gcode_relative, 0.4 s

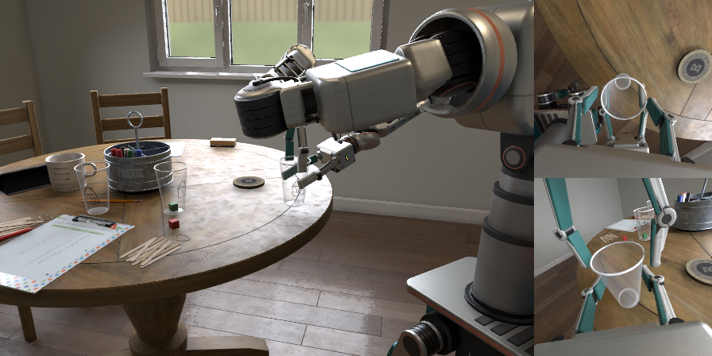R 460 373 78, 0 94 -34, 100 0 1, 72. L 459 375 126, 0 0 -100, 97 -26 0, 103. Camera -526 1022 481, 82 -47 -32, -49 -87 -1

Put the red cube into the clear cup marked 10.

T1 G91 G1 X0.0 Y0.0 Z0.0 A0.0 B0.0 C0.0 S70.7
T2 G91 G1 X0.4 Y4.6 Z31.8 A0.0 B0.0 C-3.6 S102.8
